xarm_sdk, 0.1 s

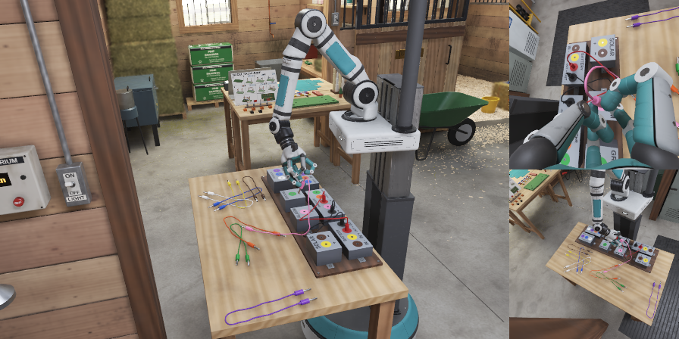R 326 211 209, -30 62 -72, 58 -48 -66, 29, tips 0 28 100, 26 -8 108, 13 14 148, -13 14 148, -26 -8 108. Base. Camera 522 1545 891, 0 -91 -42, -100 3 -5
arm.set_servo_cartesian([325.9, 211.3, 208.9, -137.8, -12.5, 39.4])
arm.set_gripper_position(156)
arm.move_thumb(0.0, 28.4, 100.0)
arm.move_index(25.9, -8.2, 108.2)
arm.move_middle(13.2, 14.4, 148.3)
arm.move_ring(-13.0, 14.5, 148.1)
arm.move_little(-25.9, -8.3, 108.2)
base.move(0.0, 0.0, 0.0)

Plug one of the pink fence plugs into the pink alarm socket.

arm.set_servo_cartesian([322.4, 204.6, 199.7, -132.7, -10.1, 30.9])
arm.set_gripper_position(75)
arm.move_thumb(0.0, 28.3, 100.1)
arm.move_index(25.7, -8.1, 108.4)
arm.move_middle(7.6, 13.1, 146.5)
arm.move_ring(-7.3, 12.4, 146.2)
arm.move_little(-26.0, -8.2, 108.1)
